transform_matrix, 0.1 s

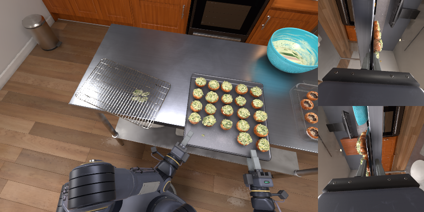R 358 -435 4, 98 18 0, 0 0 -100, 25. L 388 -183 4, 91 -41 0, 0 0 100, 7. Camera 150 -94 676, 45 9 -89, 21 -98 0
right matrix: 0.183 -0.003 0.983 0.358 -0.983 0.000 0.183 -0.435 0.000 -1.000 -0.003 0.004; gripper: 0.025
left matrix: 0.414 0.000 0.910 0.388 0.910 0.000 -0.414 -0.183 0.000 1.000 0.000 0.004; gripper: 0.007

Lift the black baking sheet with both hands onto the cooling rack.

right matrix: 0.184 -0.004 0.983 0.369 -0.983 0.002 0.184 -0.433 -0.002 -1.000 -0.003 0.004; gripper: 0.019
left matrix: 0.414 0.002 0.910 0.388 0.910 0.000 -0.414 -0.183 0.000 1.000 -0.001 0.004; gripper: 0.000
